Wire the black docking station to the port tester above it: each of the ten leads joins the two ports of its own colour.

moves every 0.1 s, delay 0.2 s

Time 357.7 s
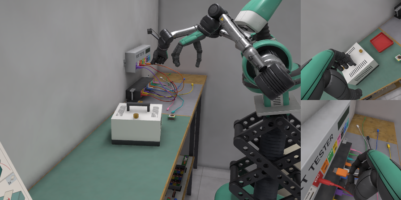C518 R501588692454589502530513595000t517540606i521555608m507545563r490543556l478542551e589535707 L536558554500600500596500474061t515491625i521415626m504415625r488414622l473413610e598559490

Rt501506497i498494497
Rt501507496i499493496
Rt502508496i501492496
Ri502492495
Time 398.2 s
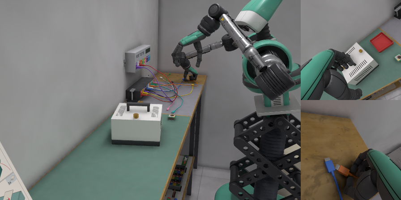C518 R569636787492599514587500550003t517533606i518560607m506543574r490540566l479539560e624558738 L536558554500600500596500474061t515491625i521415626m504415625r488414622l473413610e598559490

Ri500495500
Rt500501500
Rt500497500i500499500
Rt501501499i501497499m500500499r500500499l500500499
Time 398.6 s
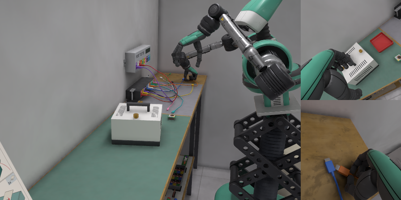C518 R569636787492599514587500550000t517537606i519555608m506543574r490540566l479539560e624558738 L536558554500600500596500474061t515491625i521415626m504415625r488414622l473413610e598559490

Rt501504497i501494497m500500497r500500497l500500497
Rt501505498l501500497
R499500500m500500497r500500497
R499497500m500500497r500500497l501501498
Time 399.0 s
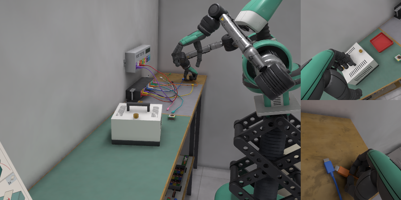C518 R569636787492599514587500550000t518537605i519553607m506543572r490540564l479539558e624558738 L536558554500600500596500474061t515491625i521415626m504415625r488414622l473413610e598559490

R500494500m500500497l500500498
R500491500t500503499i500497499m500500497r500500497l500500498
R500489499t500502499i500498499m500500497l500500498
R500490499m500501498r500501498
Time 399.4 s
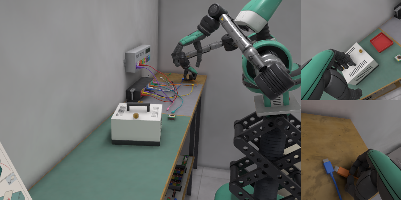C518 R569635787492599514587500550000t518537606i519553607m507544569r490540561l479540555e625558738 L536558554500600500596500474061t515491625i521415626m504415625r488414622l473413610e598559490

R501492500l500501499
R501495501m500500501r500501500
hold
hold
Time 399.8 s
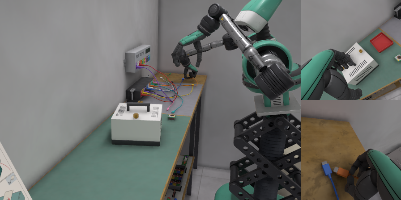C518 R569631787492599514587500550000t518537606i519553608m507544566r490541559l479540553e626557738 L536558554500600500596500474061t515491625i521415626m504415625r488414622l473413610e598559490

hold
R496497497501498501500t501505498i501496498l500500501
R491493495503495503500t501506497i501495497m500501498r499501499l500500499
R484488490505492505500m500500497r499501498l500501498
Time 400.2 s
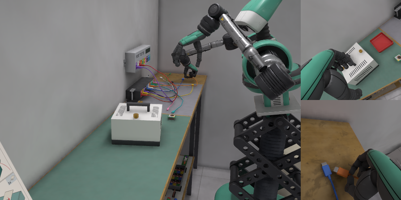C518 R569630787491599514586500551000t518537606i519553608m507544567r490541559l479541554e626556738 L536558554500600500596500474061t515491625i521415626m504415625r488414622l473413610e598559490

R479483486506488507500
R476480481507486508500m500501498r500501498
R475479478507484509500m500501498r500501498l500500499
R474480475506483508500
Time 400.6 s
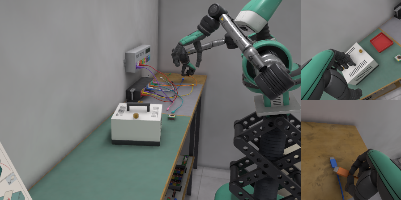C518 R560624782480596520577503564000t518537606i519553607m507544564r490542557l478542552e630554739 L536558554500600500596500474061t515491625i521415626m504415625r488414622l473413610e598559490

R475480475505483507500
R477482476504485506500e504494500
R480484478503487506500e503493500
R481485477502487505500
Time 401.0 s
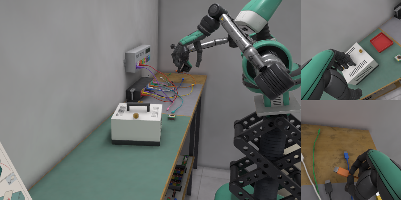C518 R549616772465591521559504580000t518537606i519553607m507545563r490543556l478541551e633553740 L536558554500600500596500474061t515491625i521415626m504415625r488414622l473413610e598559490

R481486474502486504500
R477481469502486505500
R475479463501486505500
R475478458501487503500
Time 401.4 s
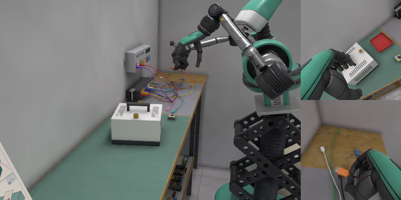C518 R540609761455588516542505591000t518537606i519553607m507545563r490543556l478541551e634551739 L536558554500600499596500474061t515491625i521415626m504415625r488414622l473413610e598559490

R477479456501489502500
R478481455500491500500e479487493
R479481454499493499500e476485489
R481481453499494499500e472484487
